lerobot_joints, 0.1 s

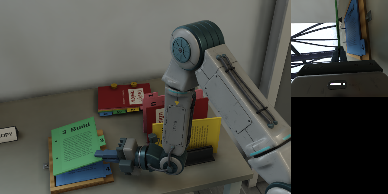R joints 51 53 8 130 145 78 -100, 529 -281 84, 97 -17 -17, -18 -4 -98, 4. Torso joints 470. Base. Camera 319 469 848, 7 -81 -59, -100 -7 -2
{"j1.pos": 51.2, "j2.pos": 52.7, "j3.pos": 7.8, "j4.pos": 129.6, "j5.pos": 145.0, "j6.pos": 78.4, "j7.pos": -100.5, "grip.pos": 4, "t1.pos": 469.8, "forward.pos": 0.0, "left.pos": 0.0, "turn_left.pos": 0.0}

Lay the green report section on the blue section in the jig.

{"j1.pos": 51.1, "j2.pos": 53.7, "j3.pos": 7.8, "j4.pos": 129.5, "j5.pos": 145.0, "j6.pos": 80.2, "j7.pos": -101.5, "grip.pos": 0, "t1.pos": 469.9, "forward.pos": 0.0, "left.pos": 0.0, "turn_left.pos": 0.0}
